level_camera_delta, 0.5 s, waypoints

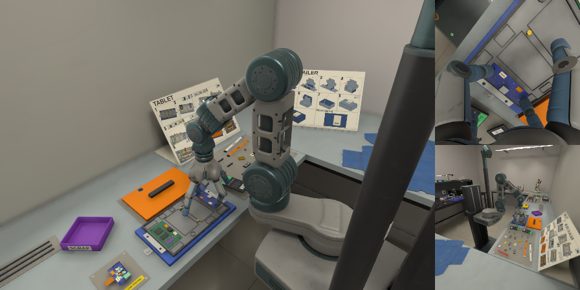R -61 611 677, 0 100 0, -74 0 67, 73, tips 0 -46 157, 102 0 153, 0 47 158, -103 0 153. Base. Camera 1473, -2 52 86, 100 4 0

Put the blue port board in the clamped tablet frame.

R500506500500500500485t500505499i500500500m500492499r499500500
